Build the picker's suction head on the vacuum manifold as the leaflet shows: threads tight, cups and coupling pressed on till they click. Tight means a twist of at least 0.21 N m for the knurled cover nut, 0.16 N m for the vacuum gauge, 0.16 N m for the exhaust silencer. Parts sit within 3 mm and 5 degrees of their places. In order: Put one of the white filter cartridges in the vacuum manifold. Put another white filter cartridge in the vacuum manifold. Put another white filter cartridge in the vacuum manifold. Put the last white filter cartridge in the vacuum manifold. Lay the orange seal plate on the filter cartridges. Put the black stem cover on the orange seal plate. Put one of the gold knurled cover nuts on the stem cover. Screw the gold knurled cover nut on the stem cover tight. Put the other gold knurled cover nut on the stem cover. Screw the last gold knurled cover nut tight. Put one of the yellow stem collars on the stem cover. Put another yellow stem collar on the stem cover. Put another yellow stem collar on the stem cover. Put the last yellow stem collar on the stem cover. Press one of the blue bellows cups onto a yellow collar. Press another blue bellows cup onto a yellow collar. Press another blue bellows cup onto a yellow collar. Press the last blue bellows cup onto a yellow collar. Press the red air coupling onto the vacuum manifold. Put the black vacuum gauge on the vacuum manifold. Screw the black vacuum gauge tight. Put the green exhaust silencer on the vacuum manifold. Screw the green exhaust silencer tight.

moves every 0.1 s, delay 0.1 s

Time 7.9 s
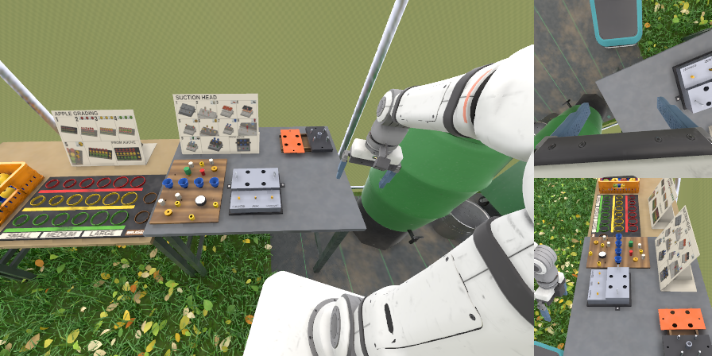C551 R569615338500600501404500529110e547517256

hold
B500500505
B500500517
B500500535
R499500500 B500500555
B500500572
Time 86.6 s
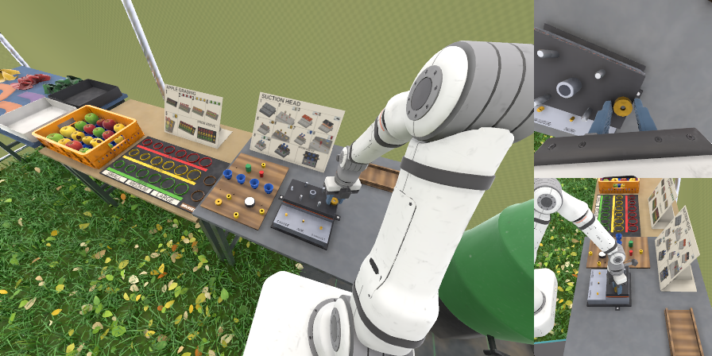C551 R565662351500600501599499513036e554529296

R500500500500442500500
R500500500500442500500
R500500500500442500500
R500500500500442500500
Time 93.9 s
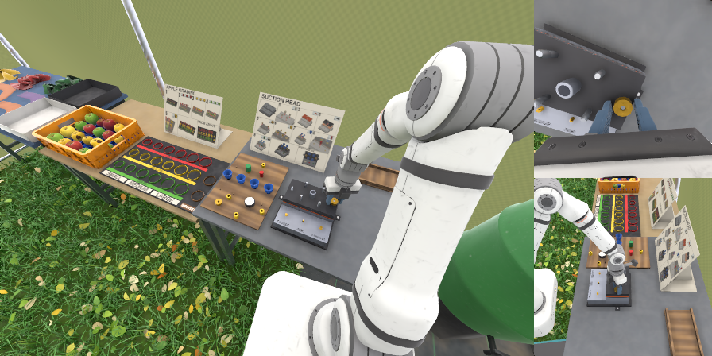C551 R565663351500600501599500513036e555529296

R500500500500446500500
R500500500500445500500
R500500500500445500500
R500500500500445500500
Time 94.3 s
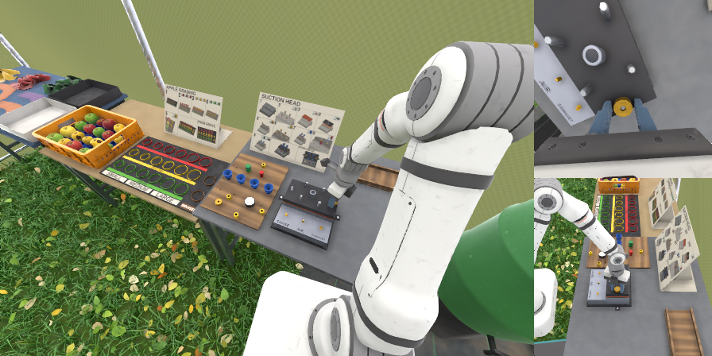C551 R565663351500600501563499578036e555529296

R500500500500445500500
R500499500500445500500
R500499500500445500500
R500500500500445500500
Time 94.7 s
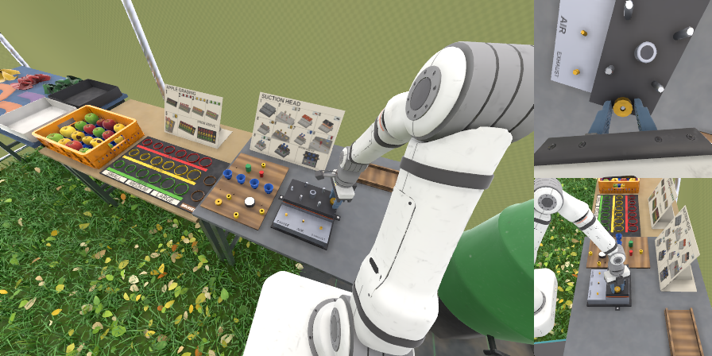C551 R565663351500600501489499599036e555529296

R500500500500446500500
R500500500500446500500
R500500500500445500500
R500500499500445500500
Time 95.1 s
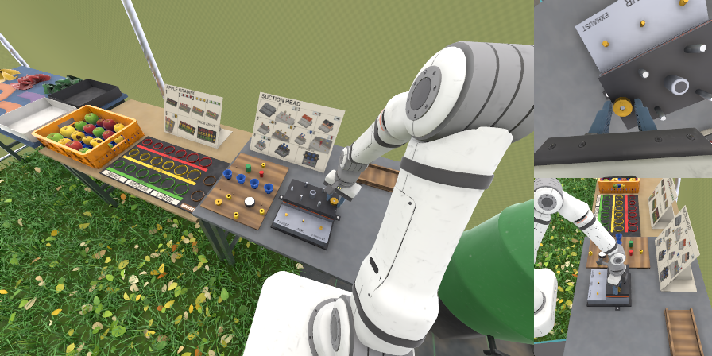C551 R565663351500600501422499563036e555529296

R500500500500445500500
R500499500500445500500
R500500500500445500500
R500500500500445500500
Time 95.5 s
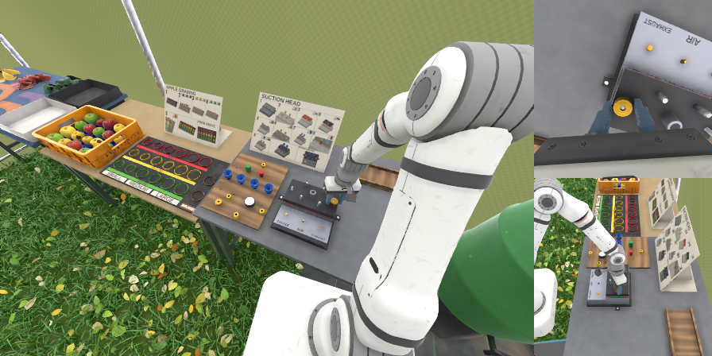C551 R565663351500600501401500489036e555529296

R500500500500445500500
R500499500500445500500
R500500499500446500500
R500500500500446500500
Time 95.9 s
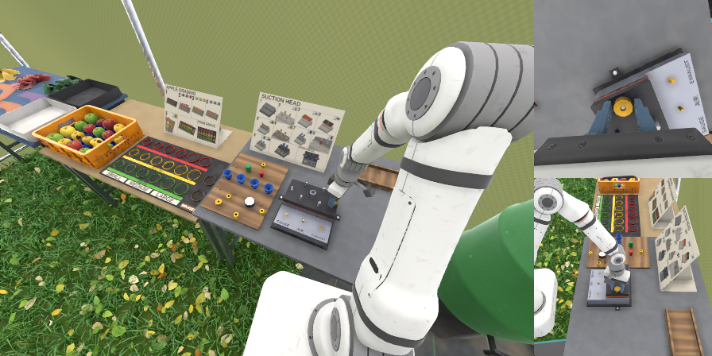C551 R565663351500600500437500422036e555530296

R500500500501445500500
R500500500501445500500
R500500499500445500500
R500500500500445500500
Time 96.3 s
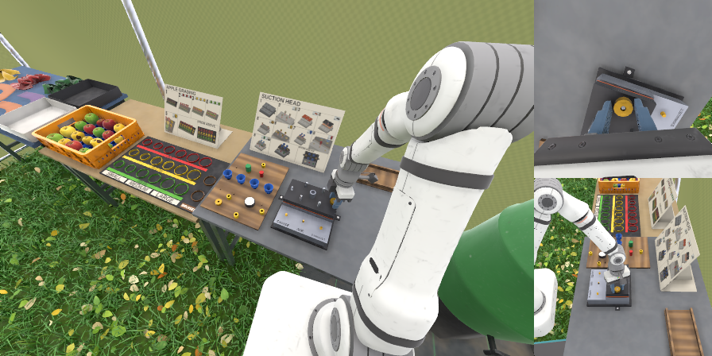C551 R565663351500600501511501401036e555529296

R500499500500449500500
R500499500500467500500
hold
hold
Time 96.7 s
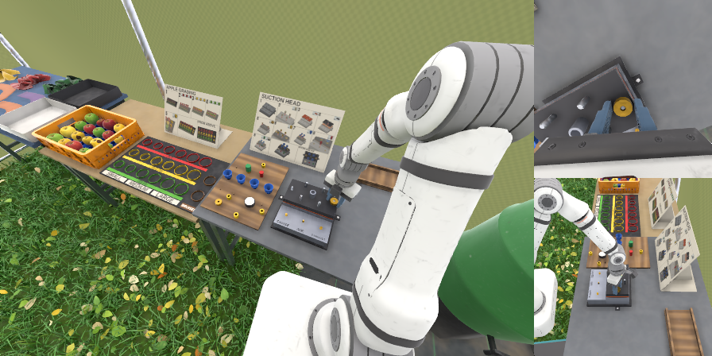C551 R565663351500600500570500429036e555529296

R500500500500500500464
hold
hold
hold
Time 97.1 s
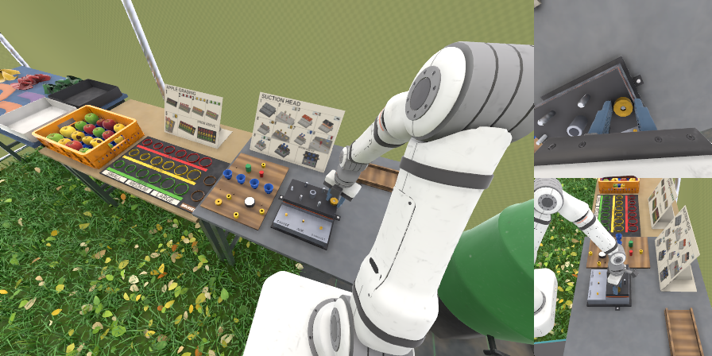C551 R565663351500600500572500430032e555529296

R500500500
hold
R500500500500504500500
R500500500500522500500
